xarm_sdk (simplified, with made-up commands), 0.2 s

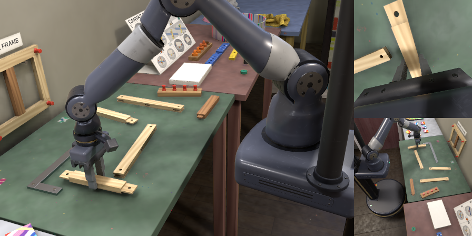R 471 338 26, 0 0 -100, -17 99 0, 30. Base. Camera -142 884 615, 48 -74 -47, -85 -52 -5
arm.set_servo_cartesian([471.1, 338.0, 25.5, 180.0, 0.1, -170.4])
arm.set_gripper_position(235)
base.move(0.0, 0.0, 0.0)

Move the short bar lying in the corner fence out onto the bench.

arm.set_servo_cartesian([470.6, 338.3, 14.6, 179.9, 0.1, -170.3])
arm.set_gripper_position(3)
base.move(-0.2, -0.2, 0.0)
